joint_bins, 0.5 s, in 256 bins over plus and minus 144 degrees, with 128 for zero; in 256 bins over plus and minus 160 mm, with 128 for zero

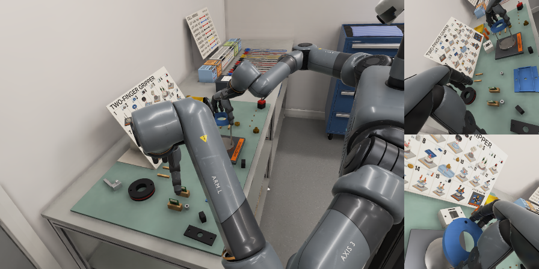R joints 73 56 -67 126 51 -102 105, 546 -93 170, 1 -1 -100, 90 -43 2, 84, tips 17 -3 124, 28 99 125, 6 98 125, -17 92 121. L joints 18 63 19 123 91 -97 -7, 482 318 253, 0 -1 -100, -70 71 0, 96, tips 17 13 122, 29 -106 123, 6 -107 125, -18 -107 121. Torso joints 629. Base. Camera 166 668 660, 45 -70 -55, -87 -48 -9

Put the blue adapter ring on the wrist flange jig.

127 128 127 128 127 129 128 185 127 127 127 128 128 128 128 128 128 128 128 128 128 128 128 128 128 128 128 255 128 128 128 128 128 128 128 128 128 128 128 128 128 128 128 128
